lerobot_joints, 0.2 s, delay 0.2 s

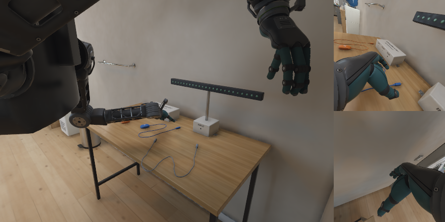R joints 127 5 -131 61 -66 103 -44, 619 -144 448, 8 6 -99, -13 -99 -7, 96, tips 15 -12 123, 21 106 124, 4 106 125, -13 107 122. L joints -18 19 5 115 -37 -78 138, 434 506 100, 72 31 -63, 40 -92 0, 48, tips 15 -2 124, 15 -88 123, 6 -43 74, -10 -41 66. Torso joints 402. Base. Camera 311 -525 523, 10 94 -34, 99 -10 0
{"right_j1.pos": 126.6, "right_j2.pos": 4.9, "right_j3.pos": -131.0, "right_j4.pos": 60.7, "right_j5.pos": -65.8, "right_j6.pos": 103.4, "right_j7.pos": -44.1, "right_grip.pos": 100, "right_thumb_x.pos": 14.9, "right_thumb_y.pos": -12.0, "right_thumb_z.pos": 123.1, "right_index_x.pos": 21.1, "right_index_y.pos": 105.6, "right_index_z.pos": 124.2, "right_middle_x.pos": 3.9, "right_middle_y.pos": 106.3, "right_middle_z.pos": 125.3, "right_ring_x.pos": -12.6, "right_ring_y.pos": 106.7, "right_ring_z.pos": 121.6, "left_j1.pos": -17.7, "left_j2.pos": 19.3, "left_j3.pos": 5.2, "left_j4.pos": 114.8, "left_j5.pos": -36.8, "left_j6.pos": -77.6, "left_j7.pos": 138.2, "left_grip.pos": 50, "left_thumb_x.pos": 15.3, "left_thumb_y.pos": -2.4, "left_thumb_z.pos": 124.1, "left_index_x.pos": 15.3, "left_index_y.pos": -88.4, "left_index_z.pos": 123.3, "left_middle_x.pos": 6.4, "left_middle_y.pos": -43.2, "left_middle_z.pos": 74.4, "left_ring_x.pos": -9.7, "left_ring_y.pos": -40.6, "left_ring_z.pos": 66.0, "t1.pos": 401.7, "forward.pos": 0.0, "left.pos": 0.0, "turn_left.pos": 0.0}

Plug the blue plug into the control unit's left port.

{"right_j1.pos": 126.6, "right_j2.pos": 5.0, "right_j3.pos": -131.1, "right_j4.pos": 60.9, "right_j5.pos": -65.8, "right_j6.pos": 103.3, "right_j7.pos": -44.0, "right_grip.pos": 100, "right_thumb_x.pos": 14.9, "right_thumb_y.pos": -12.0, "right_thumb_z.pos": 123.1, "right_index_x.pos": 21.1, "right_index_y.pos": 105.6, "right_index_z.pos": 124.3, "right_middle_x.pos": 3.9, "right_middle_y.pos": 106.3, "right_middle_z.pos": 125.3, "right_ring_x.pos": -12.6, "right_ring_y.pos": 106.7, "right_ring_z.pos": 121.6, "left_j1.pos": -4.9, "left_j2.pos": 22.0, "left_j3.pos": 4.6, "left_j4.pos": 96.9, "left_j5.pos": -26.8, "left_j6.pos": -78.4, "left_j7.pos": 129.2, "left_grip.pos": 23, "left_thumb_x.pos": 17.0, "left_thumb_y.pos": -22.1, "left_thumb_z.pos": 106.6, "left_index_x.pos": 17.7, "left_index_y.pos": -68.8, "left_index_z.pos": 107.3, "left_middle_x.pos": 6.1, "left_middle_y.pos": -43.1, "left_middle_z.pos": 73.9, "left_ring_x.pos": -9.8, "left_ring_y.pos": -40.6, "left_ring_z.pos": 65.9, "t1.pos": 402.9, "forward.pos": 0.0, "left.pos": 0.0, "turn_left.pos": 0.0}
